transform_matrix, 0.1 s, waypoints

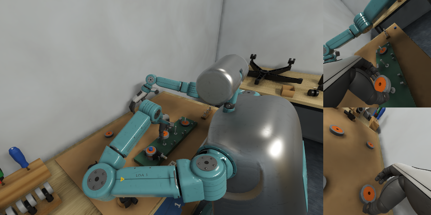R 754 -101 47, 0 -1 -100, 54 84 -1, 68, tips 15 5 124, 21 88 126, 4 88 126. L 447 48 104, 0 -1 -100, -30 95 0, 44, tips 15 -14 124, 21 -73 125, 4 -72 126. Base. Camera 79 534 630, 52 -67 -53, -81 -59 -4
right matrix: -0.844 0.537 -0.003 0.754 0.537 0.844 -0.009 -0.101 -0.002 -0.009 -1.000 0.047; gripper: 0.068; thumb: 0.015 0.005 0.124; index: 0.021 0.088 0.126; middle: 0.004 0.088 0.126
left matrix: -0.952 -0.305 0.000 0.447 -0.305 0.952 -0.005 0.048 0.002 -0.005 -1.000 0.104; gripper: 0.044; thumb: 0.015 -0.014 0.124; index: 0.021 -0.073 0.125; middle: 0.004 -0.072 0.126
base: 0.000 0.000 0.000

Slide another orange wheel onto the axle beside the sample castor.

right gripper: 0.069; thumb: 0.015 0.004 0.124; middle: 0.004 0.089 0.126
left matrix: -0.952 -0.305 -0.001 0.447 -0.305 0.952 -0.006 0.048 0.003 -0.006 -1.000 0.102; gripper: 0.030; thumb: 0.016 -0.026 0.123; index: 0.020 -0.066 0.124; middle: 0.004 -0.068 0.124
